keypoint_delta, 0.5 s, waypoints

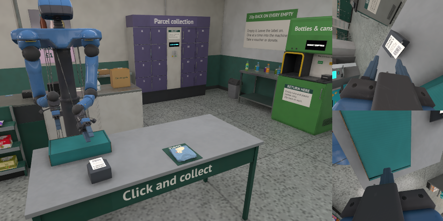R -757 633 1401, 14 95 -27, 44 -31 -85, 0. L -485 628 1238, 48 62 -62, -55 76 34, 49. Base. Camera 830, 0 34 94, 100 1 0

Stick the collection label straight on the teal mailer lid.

R500500500 L513508507511477477473472470 B500500500
